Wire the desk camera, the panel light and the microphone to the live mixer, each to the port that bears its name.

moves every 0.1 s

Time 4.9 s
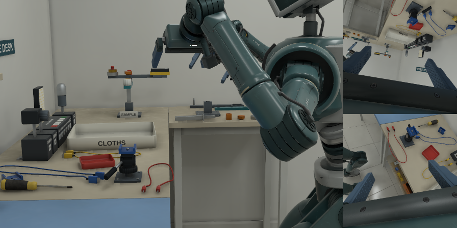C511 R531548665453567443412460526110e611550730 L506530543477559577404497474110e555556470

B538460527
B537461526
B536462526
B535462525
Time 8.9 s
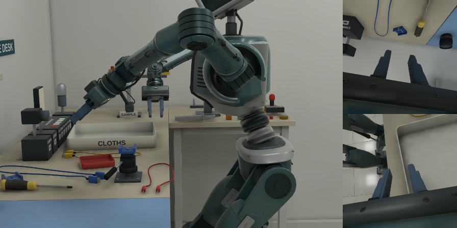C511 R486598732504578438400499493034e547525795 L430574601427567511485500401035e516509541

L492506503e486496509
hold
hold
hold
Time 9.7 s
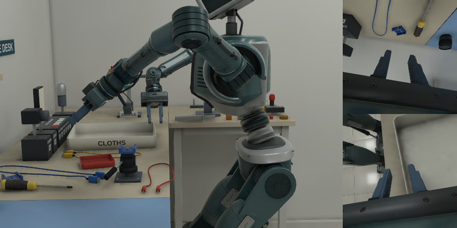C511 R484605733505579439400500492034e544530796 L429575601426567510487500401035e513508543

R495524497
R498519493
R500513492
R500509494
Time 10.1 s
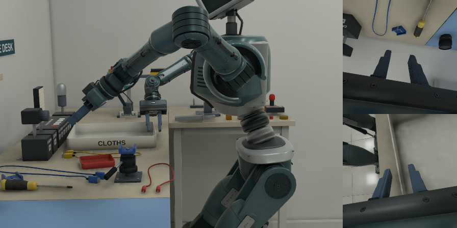C511 R483612731505579439400500492034e541537796 L429575601426567510487500401035e513508543

hold
R500502499
R500500500
hold
R500499500500500500497
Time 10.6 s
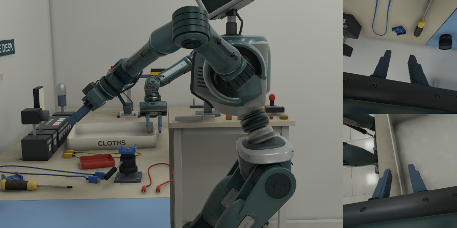C511 R483613730505579439400500492033e541538796 L429575601426567510487500401035e513508543

hold
R500500500500500500497
hold
R500500500500500500497
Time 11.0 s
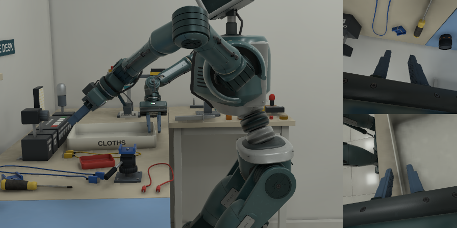C511 R483612730505579439400500492028e541538796 L429575601426567510487500401035e513508543

hold
R500500500500500500497
hold
R500500500500500500497
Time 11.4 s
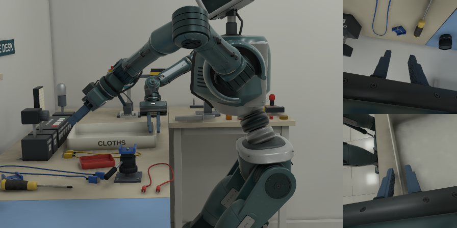C511 R483612730505579439400500492019e541538796 L429575601426567510487500401035e513508543

hold
R500500500500500500497
hold
R500500500500500500497
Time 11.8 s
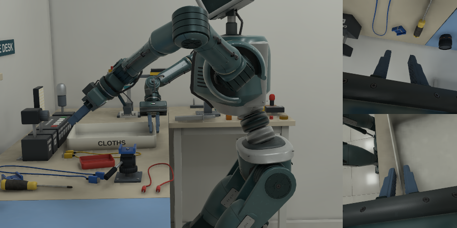C511 R483612730505579439400500492013e541538796 L429575601426567510487500401035e513508543

hold
R500500500500500500497
hold
R500500500500500500497
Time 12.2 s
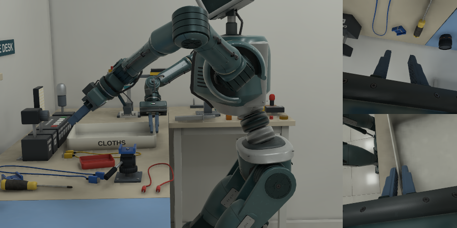C511 R483612730505579439400500492006e541538796 L429575601426567510487500401035e513508543

hold
R500500500500500500497
hold
R501500499
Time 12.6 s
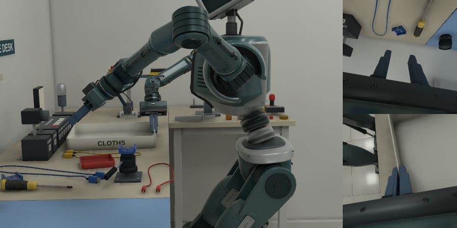C511 R483612730505579439400500492003e541538796 L429575601426567510487500401035e513508543

R505500498500501500500
R510499497500502500500
R518499496500504500506
R522499495500504500500
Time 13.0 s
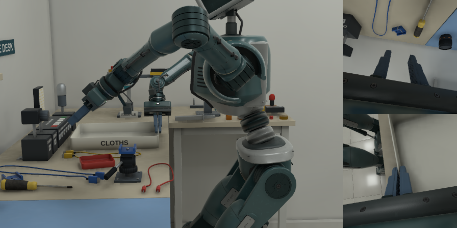C511 R488612729503579439400500497003e543533796 L429575601426567510487500401035e513508543

R521500495500504500500
R515500496
R507500498500501501500
hold
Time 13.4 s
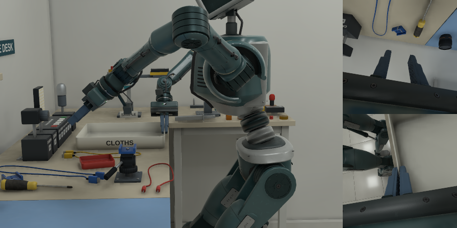C511 R494612727500579439400500500003e545526795 L429575601426567510487500401035e513508543

hold
R500499500500500500500
hold
R500500500500500500536 L501500499500500500494
L502500498
R500500500 L503501497500501500500
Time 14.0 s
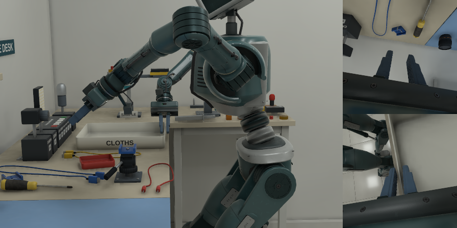C511 R494612727500579439400500500018e545526795 L429575601426567510487500401029e513508543

R500499500 L505502494500502499500
R500496498 L507503492500503499500
R500489494 L509504490499503499500
R499482490 L510504490499504498500
